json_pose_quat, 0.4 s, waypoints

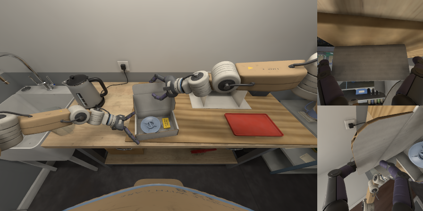R 506 30 260, 50 72 -48, -52 -20 -83, 46, tips 0 -32 146, 0 31 147. L 420 114 42, 11 -81 -57, 99 14 -1, 126, tips 0 101 127, 0 -102 129. Base. Head 0 48. Camera 96 1 593, 67 0 -75, 0 -100 0
{"right": {"position": [0.506, 0.030, 0.260], "rotation": [0.503, -0.770, 0.385, -0.073], "gripper": 0.046, "thumb": [0.000, -0.032, 0.146], "index": [0.000, 0.031, 0.147]}, "left": {"position": [0.420, 0.114, 0.042], "rotation": [0.348, 0.579, 0.670, -0.307], "gripper": 0.126, "thumb": [0.000, 0.101, 0.127], "index": [0.000, -0.102, 0.129]}, "base": [0.000, 0.000, 0.000], "head": [0.002, 0.839]}

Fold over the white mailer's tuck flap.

{"right": {"position": [0.502, 0.026, 0.258], "rotation": [0.522, -0.795, 0.287, -0.119], "index": [0.000, 0.032, 0.147]}, "left": {"position": [0.420, 0.116, 0.044], "thumb": [0.000, 0.083, 0.141], "index": [0.000, -0.090, 0.136]}, "base": [0.001, 0.000, 0.000], "head": [0.003, 0.837]}
